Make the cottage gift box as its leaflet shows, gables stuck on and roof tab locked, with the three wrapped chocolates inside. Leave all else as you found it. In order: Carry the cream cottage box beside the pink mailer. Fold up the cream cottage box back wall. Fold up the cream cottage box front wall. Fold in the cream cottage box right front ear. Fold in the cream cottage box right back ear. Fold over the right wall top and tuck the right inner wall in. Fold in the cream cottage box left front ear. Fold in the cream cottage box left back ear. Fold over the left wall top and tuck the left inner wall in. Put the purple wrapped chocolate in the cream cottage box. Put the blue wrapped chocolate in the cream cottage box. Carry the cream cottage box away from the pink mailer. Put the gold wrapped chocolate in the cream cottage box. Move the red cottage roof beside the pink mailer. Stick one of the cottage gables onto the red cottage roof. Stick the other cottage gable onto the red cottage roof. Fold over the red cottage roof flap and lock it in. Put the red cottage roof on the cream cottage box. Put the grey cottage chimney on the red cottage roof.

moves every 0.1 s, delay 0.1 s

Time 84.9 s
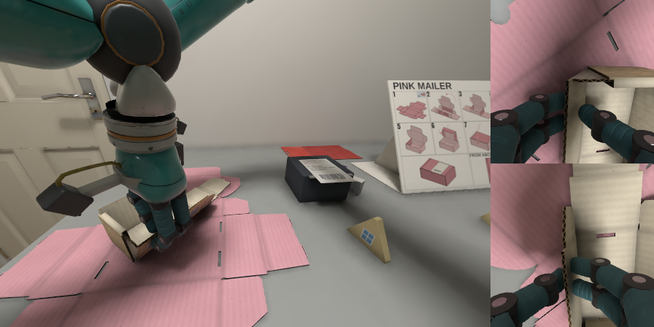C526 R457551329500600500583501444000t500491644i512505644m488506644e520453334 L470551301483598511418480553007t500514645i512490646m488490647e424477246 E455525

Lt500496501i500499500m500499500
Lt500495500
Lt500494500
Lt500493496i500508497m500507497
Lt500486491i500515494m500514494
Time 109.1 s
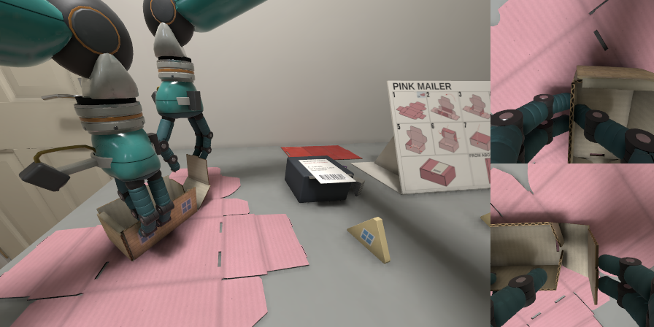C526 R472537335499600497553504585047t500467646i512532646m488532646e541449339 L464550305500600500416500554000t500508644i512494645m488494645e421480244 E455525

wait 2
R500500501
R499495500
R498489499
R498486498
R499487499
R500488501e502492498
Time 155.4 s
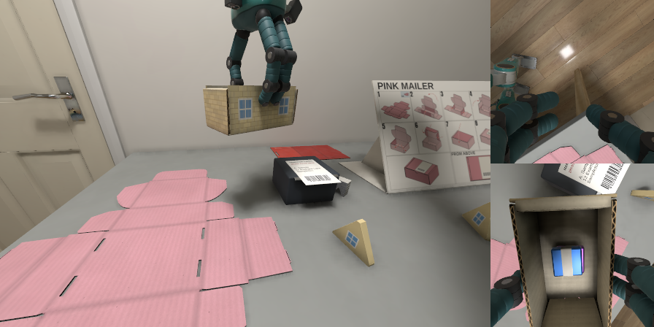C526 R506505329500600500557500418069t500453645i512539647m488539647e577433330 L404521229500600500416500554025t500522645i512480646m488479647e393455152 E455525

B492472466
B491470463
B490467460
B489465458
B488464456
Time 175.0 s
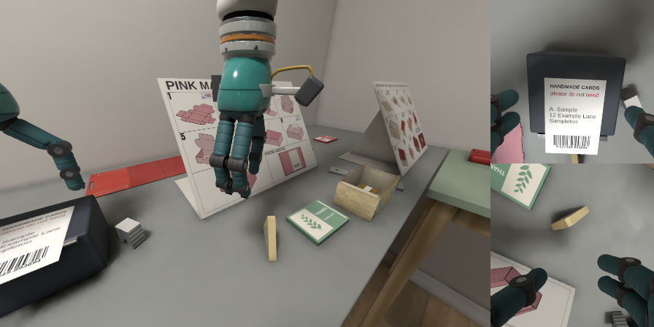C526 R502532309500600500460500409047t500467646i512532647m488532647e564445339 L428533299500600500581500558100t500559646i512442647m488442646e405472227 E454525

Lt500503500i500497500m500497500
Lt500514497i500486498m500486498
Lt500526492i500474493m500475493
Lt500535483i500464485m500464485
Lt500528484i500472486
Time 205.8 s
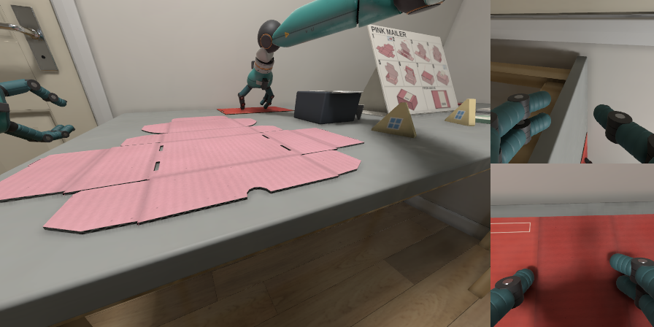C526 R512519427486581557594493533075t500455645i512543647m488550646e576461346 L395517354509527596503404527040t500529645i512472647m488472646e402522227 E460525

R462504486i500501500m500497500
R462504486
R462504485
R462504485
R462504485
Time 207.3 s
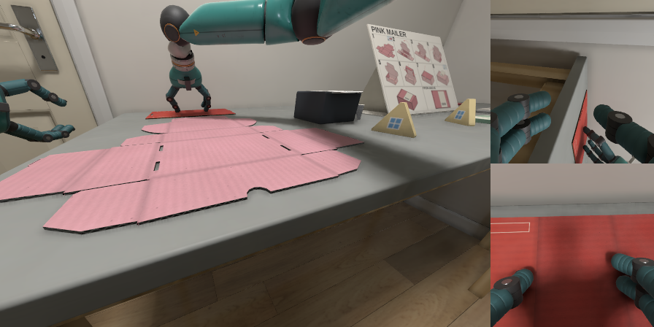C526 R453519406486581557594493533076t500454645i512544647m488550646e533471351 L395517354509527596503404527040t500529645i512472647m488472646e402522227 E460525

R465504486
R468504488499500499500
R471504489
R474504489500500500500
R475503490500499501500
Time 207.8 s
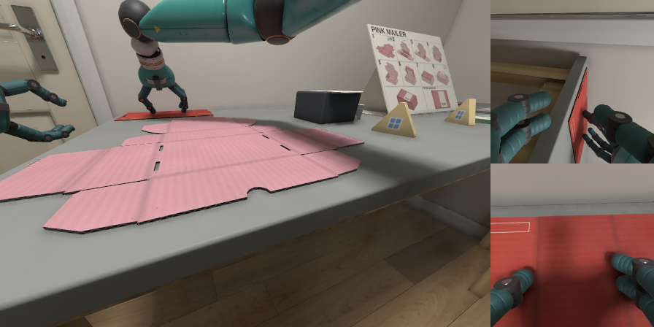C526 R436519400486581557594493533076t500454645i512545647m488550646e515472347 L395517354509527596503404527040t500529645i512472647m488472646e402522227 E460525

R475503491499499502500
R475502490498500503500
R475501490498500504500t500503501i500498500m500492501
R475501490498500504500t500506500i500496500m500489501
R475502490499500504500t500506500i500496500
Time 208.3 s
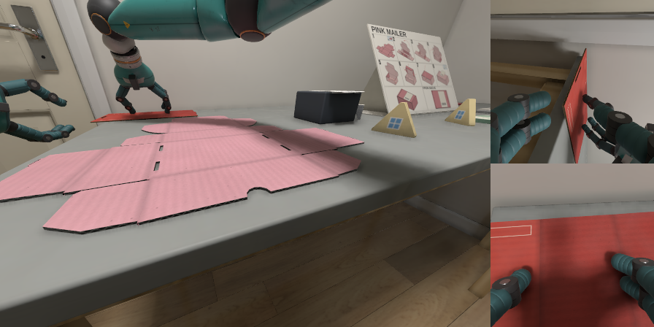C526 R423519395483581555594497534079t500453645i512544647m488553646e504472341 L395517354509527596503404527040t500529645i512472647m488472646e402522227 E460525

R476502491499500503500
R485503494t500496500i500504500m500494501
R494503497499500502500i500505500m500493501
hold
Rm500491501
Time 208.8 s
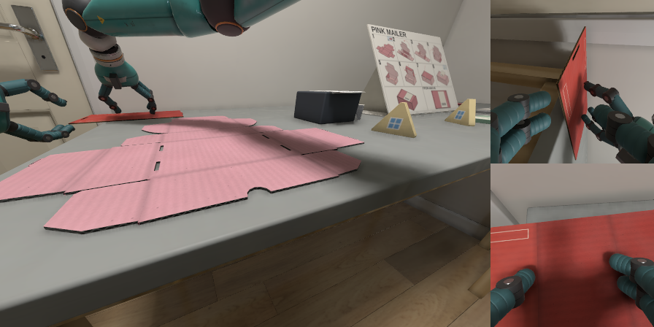C526 R414518392481581555594500533076t500455645i512544647m488551646e496471336 L395517354509527596503404527040t500529645i512472647m488472646e402522227 E460525

Rm500490501 L500501501501500500500t500496500i500505500m500504500
L501506505506498500500t500497499i500503499m500502499
Rm500489500 L502512509510496499500t500490497i500508498m500508498
Rm500489500 L502514512511495499500t500498500i500502500m500501500
Rm500489500 L501511513511496499500t500493498i500506499m500505499
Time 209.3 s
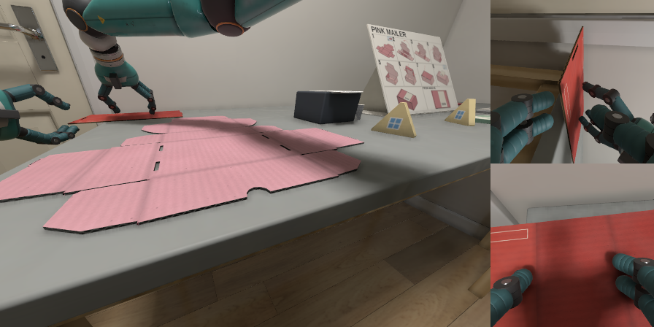C526 R414518392481581555594500533077t500453645i512546647m488549646e496471336 L396519356507520598501402520032t500525644i512476646m488476646e405525227 E460525

Rm500489500 L501508514510498500500t500502502i500499501m500500501
L500505515508499500500t500497500i500503500m500502500
Rm500491501 L500503515505500500500t500503502i500498501m500499501e498491512
L498503514503500500500e501492513
L498502512502499500500
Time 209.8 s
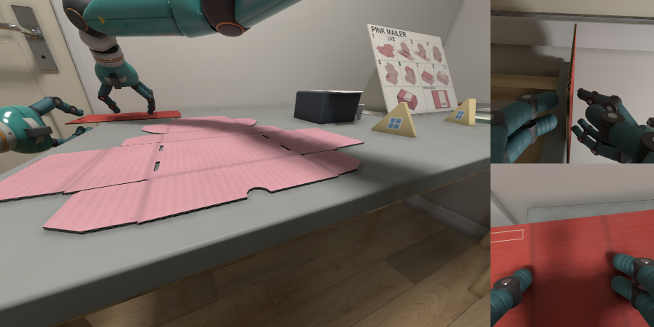C526 R414518392481581555594500533075t500453645i512546647m488545646e496471336 L397523363503504600500400504025t500521645i512479646m488478646e407524231 E460525

R498504500 L500501509
L501500506t500501500
Rm500493500 L499501502
hold
Rm500494500
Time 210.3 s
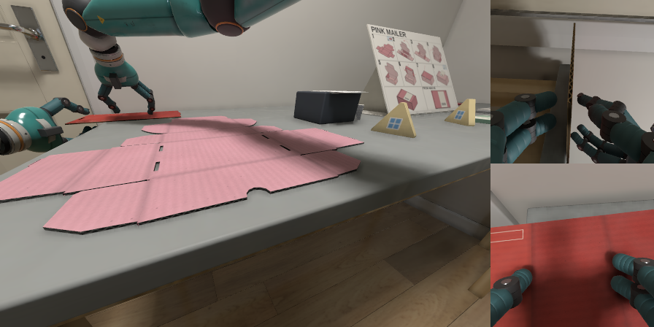C526 R414518392481581555594500533075t500453645i512546647m488545647e496471336 L397523367502502600500400502029t500524646i512478647m488477646e409523235 E460525

hold
hold
Rm500494501 L499501501
hold
Rm500495501
L499501500
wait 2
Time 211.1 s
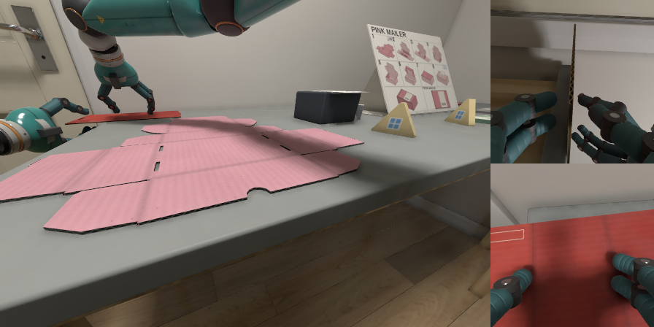C526 R414518392481581555594500533076t500453645i512546647m488545647e496471336 L396523367502502600500400502029t500524646i512478647m488477646e409523235 E460525

Lt500494500i500505500m500504500
Rm500495500
Lt500494500i500505500m500504500
Lt500494500i500505500m500504500
Lt500494500i500505500m500504500
Rm500496500 Lt500494500i500505500m500504500
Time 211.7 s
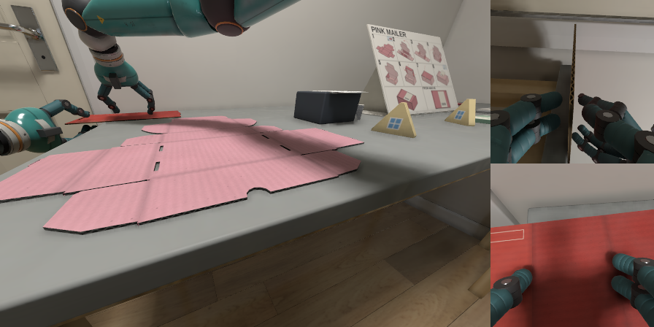C526 R414518392481581555594500533076t500453645i512546647m488545647e496471336 L396523367502502600500400502017t500517646i512483647m488482646e409523235 E460525

Lt500494500i500505500m500504500
Lt500494500i500505500m500504500
Rm500496501 Lt500494500i500505500m500504500
Li500505500m500505500
Lt500500499i500501499m500505500
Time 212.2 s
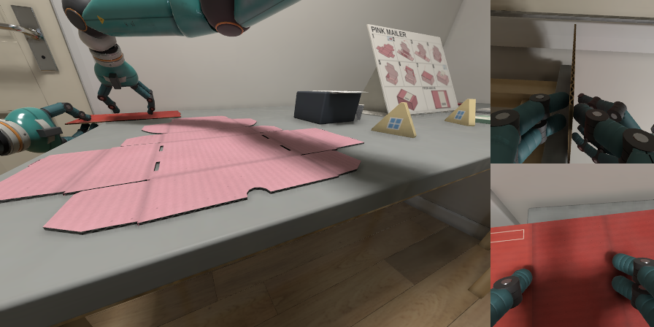C526 R414518392481581555594500533076t500453645i512546647m488546646e496471336 L396523367502502600500400502002t500508646i512490647m488488646e409523235 E460525

Lt500500499i500501499m500505500
Lt500497499i500503499m500500499
Lt500488495i500509497m500505497
Lt500480490i500514494m500511494
R501498500t500508500i500492500m500499500 Lt500477487i500518492m500516493
R503488500t500512500i500488500 Li500519491m500516493
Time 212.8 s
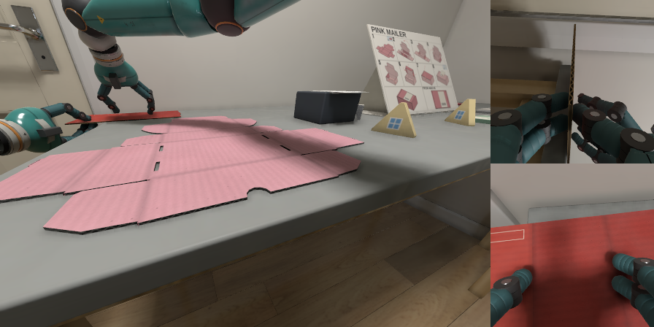C526 R414518392481581555594500533075t500453645i512546647m488546647e496471336 L396523367502502600500400502000t500506645i512491647m488491646e409523235 E460525

R509476500t500512500i500488500m500501500
R518467499t500512500i500488500m500501500 Lm500515493
R524466497499501501500t500504499i500497499m500493499
R527468495497502503500t500502500i500497500m500497500
R528474491493505506500t500502500i500497500m500490500 L500497500
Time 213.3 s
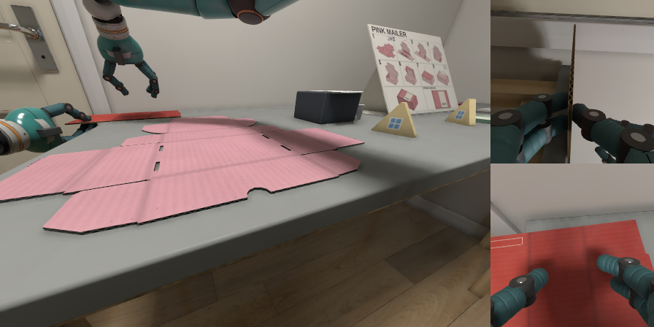C526 R423504391479582554595502533051t500468645i512531646m488542646e505465342 L396523367502502600500400502000t500506645i512492647m488492646e409523235 E460525

R528481488488509509500m500488500 L500492500
R527488484484514512500m500488500 L500486500
R527493481480517514500t500507499i500495499m500497500 L501482499500501500500
R527497479477519515500t500515496i500489497m500494498 L502480494500502500500
R527498479475520514500t500501500i500499500m500498500 L503480487500503500500
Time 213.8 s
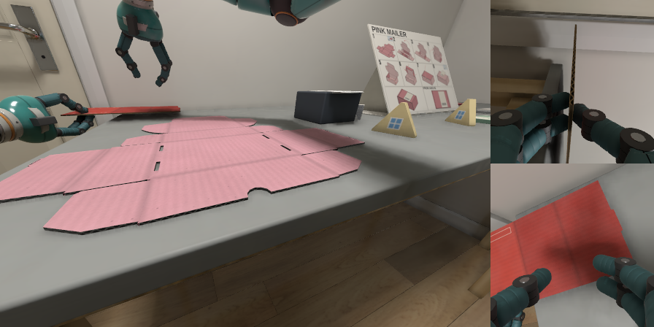C526 R438495382471588537596529505038t500474645i512526646m488531646e523464349 L397517367503502600500400502000t500506645i512492647m488492646e406521234 E460525

R521499483480516510500t500494501i500504501m500498500 L503486487500504500500
R509499492490507505500 L502494493
R501501498t500496501 L501499498
hold
hold
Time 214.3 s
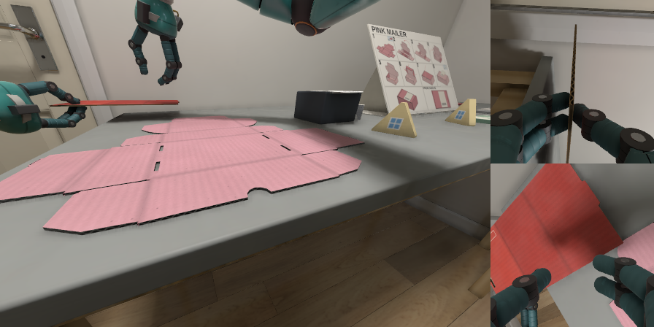C526 R444495375465591522590539481040t500471645i512527646m488528646e534467351 L397512362507502600500400502000t500506645i512492647m488492646e404521231 E460525

hold
hold
L500499500
hold
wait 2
R512499491489509504500 L505496482500505500500
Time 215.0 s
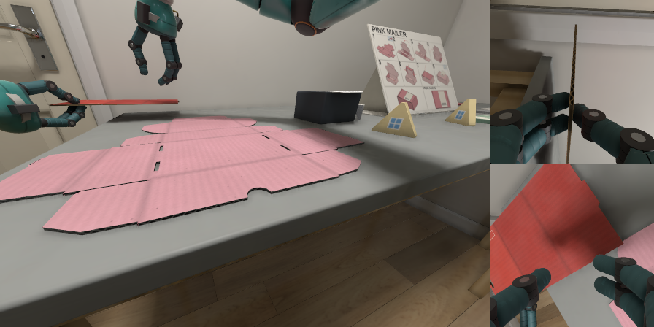C526 R444495375465591522590539481040t500471645i512528646m488528646e534467351 L397512362507502600500400502000t500506645i512492647m488492646e404521231 E460525

R523498481478518508500 L509493464500510500500
R528498478474521509500 L511494453500513500500
R528499478473520508500e537506500 L513494451500515500500
R527499478472520506500 L513495450500515500500
R527498478471520504500 L513495450501515500500
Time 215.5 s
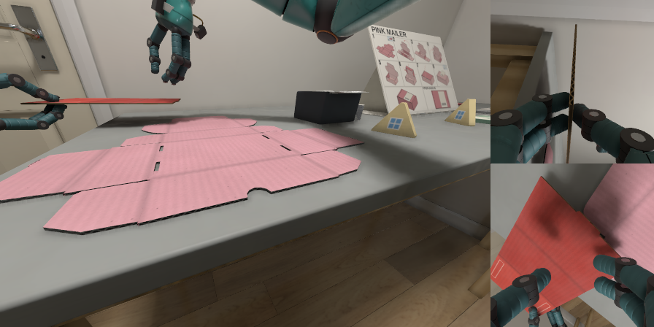C526 R455495366456590501574536443040t500471645i512528646m488528646e548471352 L402509344524502597501400502000t500506645i512492647m488492646e397522215 E460525

R527499478471519503500 L512495451501515500500
R528499479471518502500 L512494452500515500500
R528499478470518500500 L512495452500516500500
R527499478469517499500 L512495452500516500500
R526500478469516497500 L512495452500515500500
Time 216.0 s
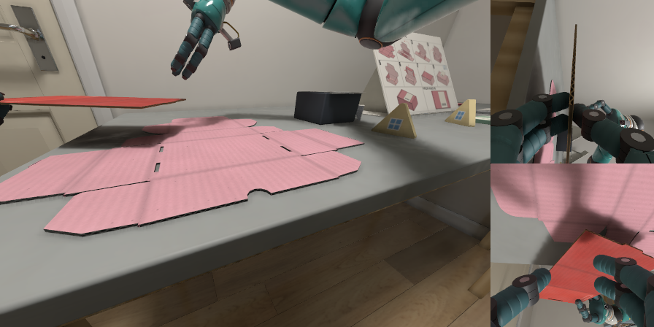C526 R470494353446580472544498410040t500471645i512528646m488528646e567473348 L408507318549502587501400502000t500506645i512492647m488492646e395524196 E460525

R527500478469515496500 L512496456500514500500
R527499478469514495500 L508497473501509500500
R527500478468513494500
R526500478468511493500 L501500499
R526500479469510492500
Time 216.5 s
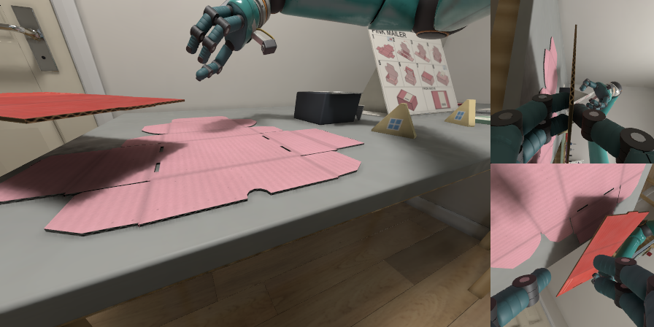C526 R484493340439560447515443419040t500471645i512528646m488528646e586470341 L413505300564502577502400501000t500506645i512492647m488492646e395524186 E460525

R524500480472508492500e522480485 Le499500500
R521500482475506492500e516473486
R520500483476505492500e512479488
R522500481473505491500e517505487
R523501481473504491500e518522488
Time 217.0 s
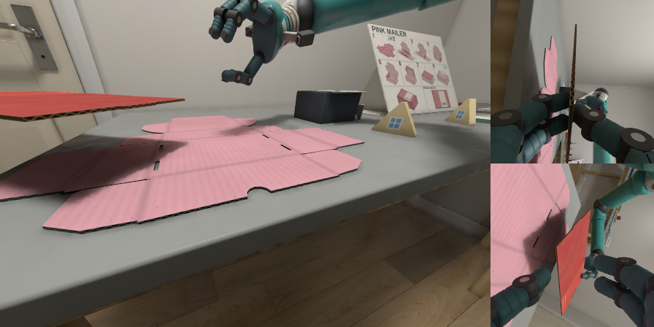C526 R496491328437537432493410457040t500471645i512528646m488528646e597458332 L413504300564502577502400501000t500506645i512492647m488492646e395524186 E460525

R516501489483502494500e513516491
hold
hold
hold
R500500500 L500499500
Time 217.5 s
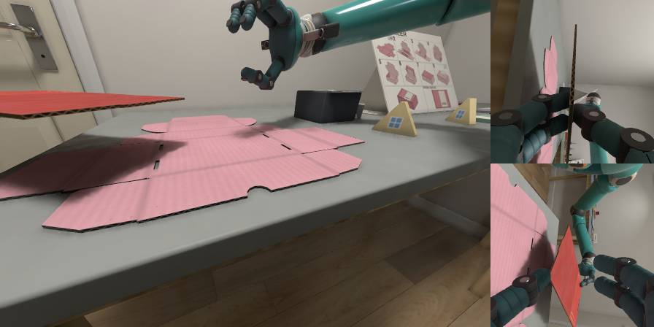C526 R502491323437524426484403482040t500471645i512528646m488528646e603464329 L413504300564502577502400501000t500506645i512492647m488492646e395523186 E460525

R500496499e500495500 L500495500e501495501
R500489499e500487500 L499488500e501488501
R500482500e499478500 L499481500e500480501
R500476500501500500500e499473499 L500476500e499476501
R500471500501500501500e500469498 L500470500500500501500e498474501
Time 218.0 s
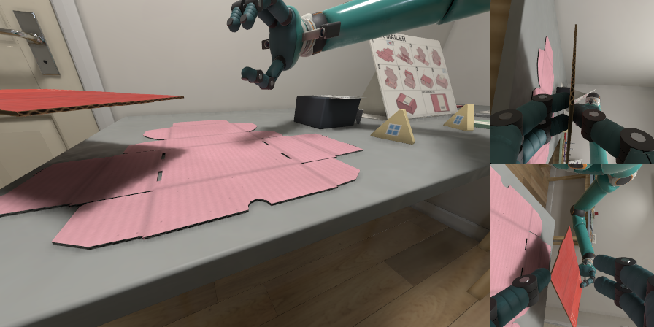C526 R502491323437524426484403482040t500471645i512528646m488528646e603463328 L413503300564502577502400501000t500506645i512492647m488492646e395523186 E460525

R501475500e499471499 L500474500e500476501
R501478500e499475499 L500477500501500500500e502477500
R500479499e500480499 L500480500e503477499
R500479499e501483499 L500479500e503476500
R500480500501500500500e501487499 L500479500e504476500
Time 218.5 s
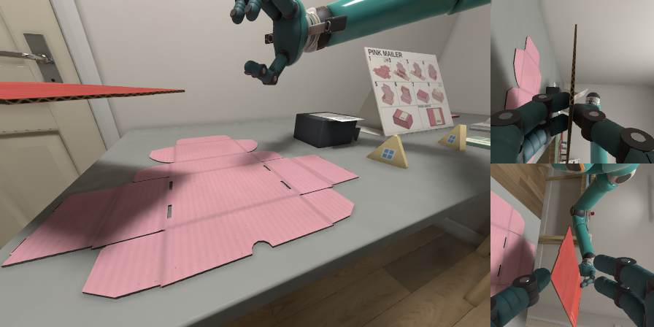C526 R504489321437524427485403481040t500471645i512528646m488528646e604461326 L414501298564501577502400500000t500506645i512492647m488492646e396522185 E460525

R500479500e501489499 L500479500500500501500e504475500
R500479500e501490498 L500479499e505475500
R500481500e500490498 L500481499500500500500e506475500
R500482500e499491498 L500482500e507475500
R500486500499500499500e498495497 L500488500499500499500e509476500
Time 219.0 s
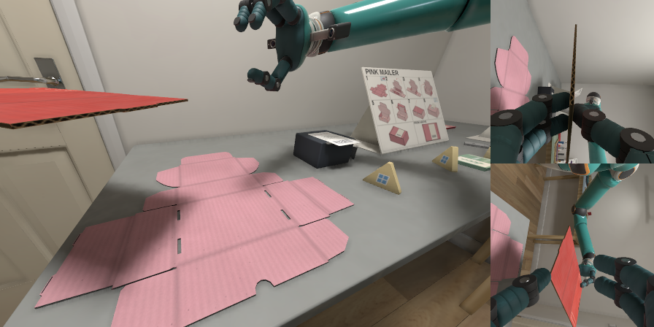C526 R505492320436525427485403480040t500471645i512528646m488528646e605469324 L415504297564501576503400499000t500506645i512492647m488492646e400523183 E460525

R499493500e497499498 L500496500e510481500
R499501500499500499500e497501499 L500503500498500499500
R500504501499500499500e498501501 L500506501
R500501501
hold
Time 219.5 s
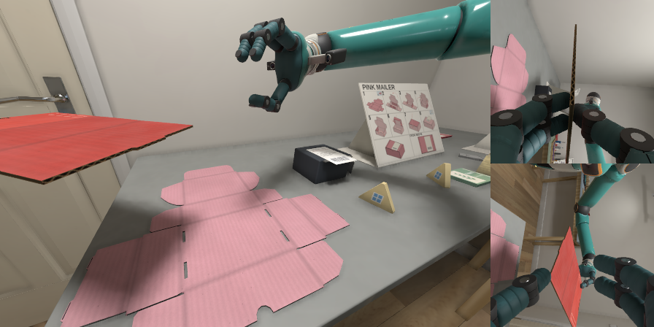C526 R505500319437524426484403482040t500471645i512528646m488528646e604479323 L416513296565502576501400502000t500506645i512492647m488492646e404525183 E460525

hold
hold
B499498494
B497494482
L501498500 B494490469
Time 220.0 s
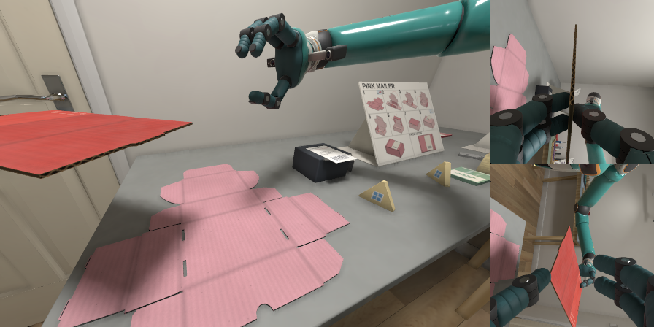C526 R505498319437524426484403482040t500471645i512528646m488528646e605478323 L416512296564502576502400502000t500506645i512492647m488492646e404525183 E460525

B491486458
B489483448
B487480439
B486479432
Lt500479488m500516492 B485477427
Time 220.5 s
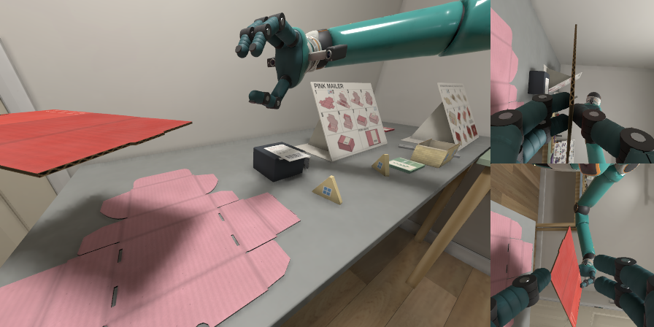C526 R505498319437524426484403482040t500471645i512528646m488528646e605478323 L416512296565502576502400501000t500506645i512492647m488492646e404525183 E460525

B484476425
B484476425
B485477426
B486478429
B487480435
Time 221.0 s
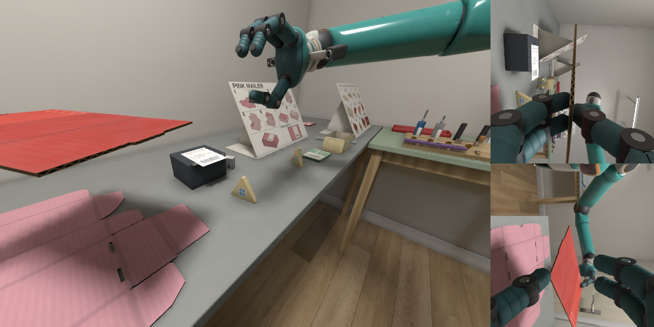C526 R505498319437524426484403482040t500471645i512528646m488528646e604478322 L416511296565502576502400501000t500506645i512492647m488492646e403525183 E460525

B488482444
B490485453
B492488463
B495492474
B498496487
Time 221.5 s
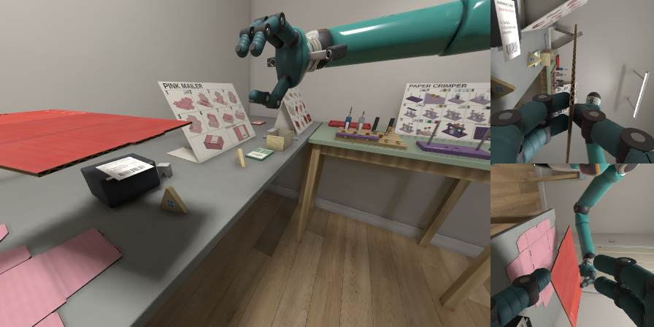C526 R505498319437524426484403482040t500471645i512528646m488528646e604478323 L416511296565502576502400501000t500506645i512492647m488492646e403525183 E460525

hold
hold
hold
hold
hold
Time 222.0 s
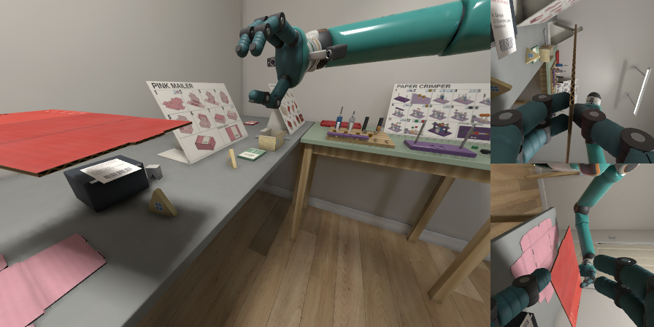C526 R505498319437524426484403482040t500471645i512528646m488528646e605478323 L416512296564502576502400501000t500506645i512492647m488492646e403525183 E460525

R500500500
hold
hold
R485511501498500502500t500505500i500495500m500496500
R470522502497500504500
R464525502496501505500t500505500m500496500
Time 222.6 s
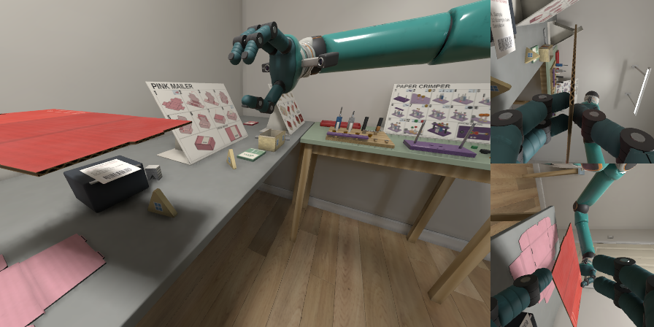C526 R501502320436522426486402483036t500473645i512526646m488527646e602481324 L416511296564502576502400501000t500506645i512492647m488492646e403525183 E460525

R465523502496501505500i500497500m500496500
R470520497496501505500t500503499m500498500
R475515493496501504500t500501500i500499500m500498500
R480510489495501504500
R484506486495500504500t500499500
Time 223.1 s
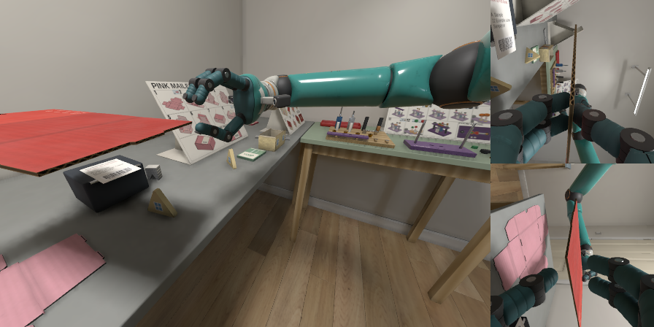C526 R484512318434510425495400491027t500478645i512522646m488522646e589498327 L416511296564502576502400501000t500506645i512492647m488492646e403525183 E460525

R487504485496500504500t500499500
R489503486496500503500
R491502489497500502500
R493501491
R496500495
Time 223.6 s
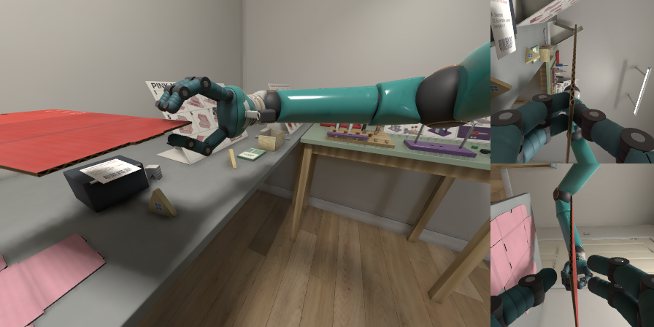C526 R478514311434501425501400498028t500477645i512522646m488522646e584506326 L416511296564502576502400501000t500506645i512492647m488492646e403525183 E460525

hold
hold
Rt500503500i500496500m500497500
Rt500504500
Rt500504500i500496500m500496500
Rt500504500i500496500m500496500
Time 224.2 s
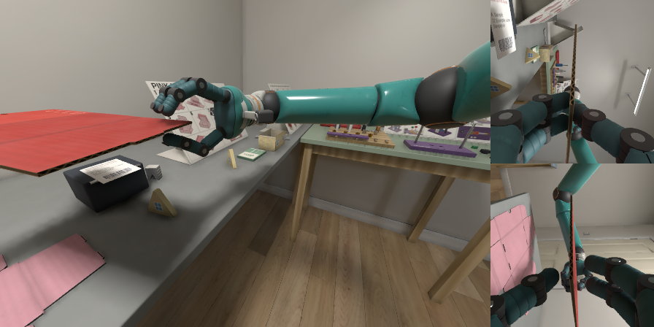C526 R477514310434501425501400498022t500480645i512519646m488520646e584506326 L416511296564502576502400501000t500506645i512492647m488492646e403525183 E460525

Rt500504500i500496500
Rt500504500i500496500m500496500
Rt500504500i500496500
Rt500504500i500496500m500496500
Rt500504500i500495500m500496500
